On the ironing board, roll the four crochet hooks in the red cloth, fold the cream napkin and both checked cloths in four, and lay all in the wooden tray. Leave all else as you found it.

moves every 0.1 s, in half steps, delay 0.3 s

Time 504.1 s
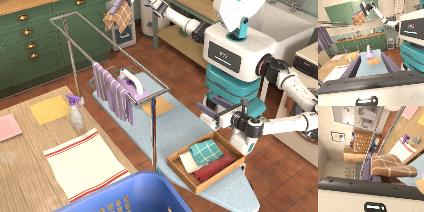C541 R442674616461534415515594531003e502708708 L549730523443517580582503557079e660722489

hold
hold
hold
hold
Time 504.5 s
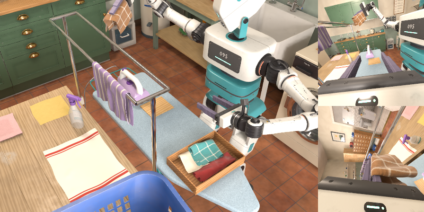C541 R442674616461534415515594531003e502708708 L549730523443517580582503557079e660722489

R506502494498498500500
R513504489498494500500
R525508482496488502500
R538512473494484502500
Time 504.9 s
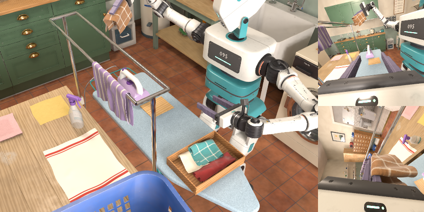C541 R442674616461534415515594531003e502708708 L549730523443517580582503557079e660722489

R549516465492480501500
R555518462492478501500
R555520460490476499500
R555520460490476501500
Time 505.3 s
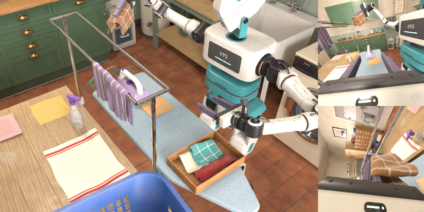C541 R448675612467531411512595529003e503711709 L549730523443517580582503557079e660722489

R555520462490476501500
R555522462492476501500
R553522462492476501500
R553522462490476501500
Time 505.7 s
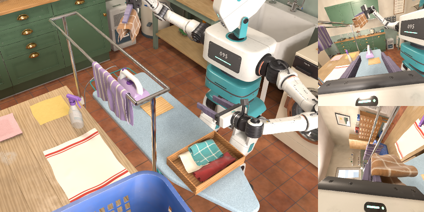C541 R459679604481525405507597524003e504715711 L549730523443517580582503557079e660722489

R555524462490476501500
R553524462492478501500
R553524464492478501500
R553526464492478499500
